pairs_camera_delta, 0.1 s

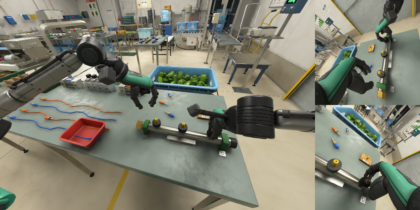R 209 100 394, 8 75 65, 34 -63 70, 28, tips 16 25 124, 24 69 125, 6 67 124, -10 41 57, -21 40 52. L -43 -3 393, 6 76 65, -91 31 -28, 26, tips 15 -27 125, 24 -67 125, 7 -68 125, -10 -40 66, -21 -39 60. Base. Head 15 29. Camera 426, -5 -76 -65

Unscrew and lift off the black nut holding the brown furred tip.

R: position x=+1 y=+1 z=+1 rotation rx=-2.0 ry=-20.7 rz=-17.2 grip=-14 thumb thumb_x=+2 thumb_y=+32 thumb_z=-12 index index_x=-2 index_y=-17 index_z=-5 middle middle_x=-1 middle_y=-12 middle_z=-4 ring ring_x=+0 ring_y=+0 ring_z=+0 little little_x=+0 little_y=+1 little_z=-1 | L: position x=+0 y=+0 z=+1 grip=+1 thumb thumb_x=+0 thumb_y=+0 thumb_z=+0 index index_x=+0 index_y=+0 index_z=+0 middle middle_x=+0 middle_y=+0 middle_z=+0 ring ring_x=+0 ring_y=+0 ring_z=-1 little little_x=+0 little_y=+0 little_z=+0 | base forward=+0 left=+0 turn_left=+0.0 | head pan=+0.0 tilt=-0.1
